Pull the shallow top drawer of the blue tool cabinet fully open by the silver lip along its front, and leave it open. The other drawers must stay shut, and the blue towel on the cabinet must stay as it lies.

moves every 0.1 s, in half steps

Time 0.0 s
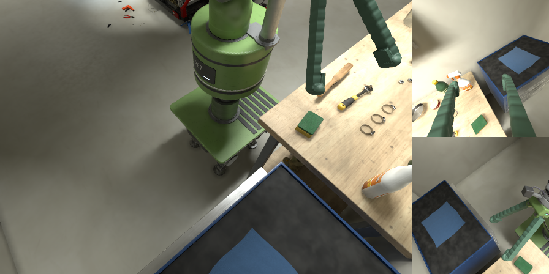C562 R579588331535565432407518469140e511488462

R500500500500500500497
R495508490500504500500
R487522478501508498492
R481532465502510497500
R475536457503514495500
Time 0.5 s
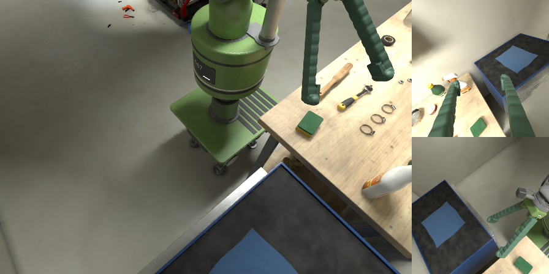C562 R577592326533565431406519474132e514487457

R468536452501514494492
R466532456500510496500
R466528460500506496500
R464526464500504493500
R462528463500504493492
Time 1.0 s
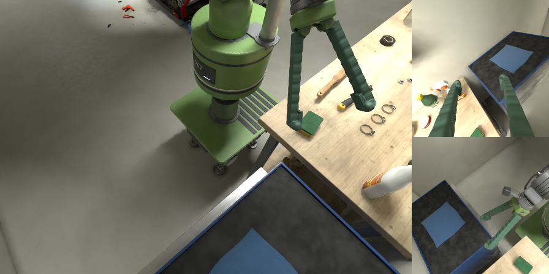C562 R568602314531564429405526482123e521486444

R451534454502506492500
R437544445503504488488
R426552448505502484500
R421556457508500484488
R418554469509498482500
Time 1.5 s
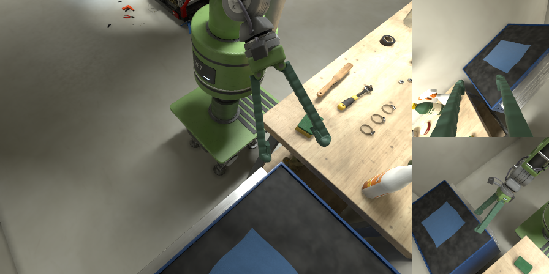C562 R550616301539563433410540485101e521488420

R416554477509498477488
R412554484511500474500
R411552488512500472489
R410550490510502471500
R409550491510504469489
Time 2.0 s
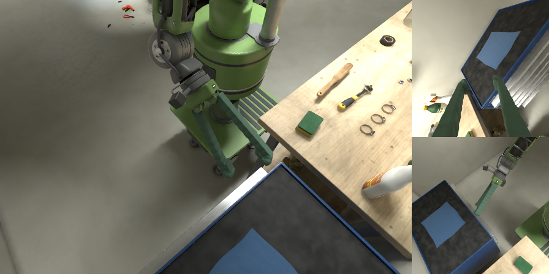C562 R525630297556557440424564490084e502499395

R409550491508504467500
R410548490506506466489
R415550486505508465500
R419552483502510466491
R424556479500512465500
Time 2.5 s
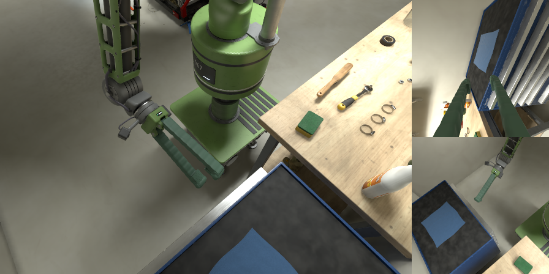C562 R501644294569538439450586497063e473522378

R430560476499512467500
R438568471499514467500
R444572468498516466500
R454580465496516467500
R463586461498516468500
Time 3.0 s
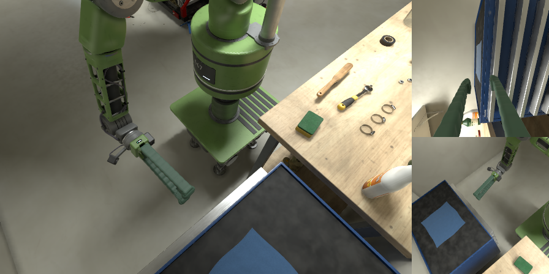C562 R486664285571514431480598500063e453559369

R482590456498518468500
R498590454498518473500
R517568449498514480500
R532538447500510488500
R534514455
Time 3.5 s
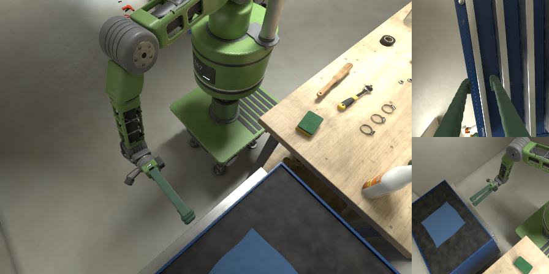C562 R489682273565499424501600500063e455591361

R527504467
R516500482
hold
R501500498
hold
